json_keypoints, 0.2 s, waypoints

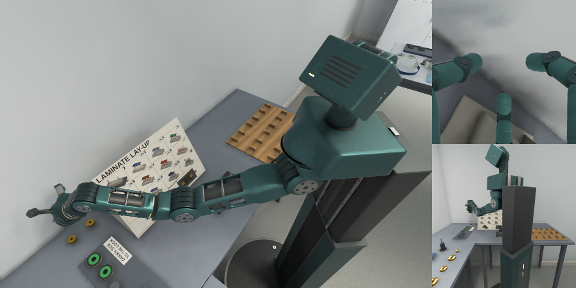R 804 -98 212, 50 -67 -55, -53 -73 42, 55, tips 0 -35 153, 31 18 153, -31 18 152. Base. Camera 331 383 934, -5 -69 -72, -100 8 -1
{"arm": {"points": [744.3, -17.4, 278.1, 823.9, -70.8, 196.8, 784.1, -125.6, 228.1], "thumb": [0.0, -35.5, 152.6], "index": [31.0, 17.9, 152.6], "middle": [-30.9, 17.8, 152.2]}, "base": [0.0, 0.0, 0.000]}

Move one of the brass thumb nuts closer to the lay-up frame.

{"arm": {"points": [744.3, -17.4, 252.9, 824.1, -70.6, 171.6, 784.0, -125.8, 203.1], "index": [30.7, 18.1, 153.1], "middle": [-31.3, 18.2, 152.4]}, "base": [-0.3, 0.0, 0.000]}
